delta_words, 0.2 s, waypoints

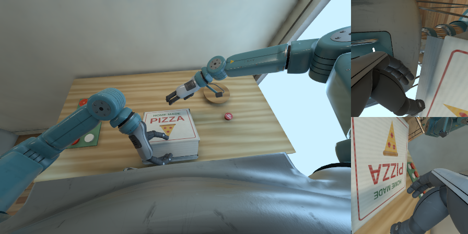R 12 474 348, -31 93 20, -88 -20 -44, 69, tips 15 5 124, 21 89 125, 4 89 125. L -32 412 107, 69 70 19, -10 -17 98, 44, tips 15 -17 124, 21 -77 125, 4 -76 125. Base. Camera 1415, 0 88 47, 100 0 0

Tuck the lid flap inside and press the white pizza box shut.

R left 26 down 16 away 12 tipnear 4 cw 8 tipright 1 open 1t500500500i500500500m500500500 L left 1 tipaway 0 close 1t500500500i500500499m500500500 B500500500
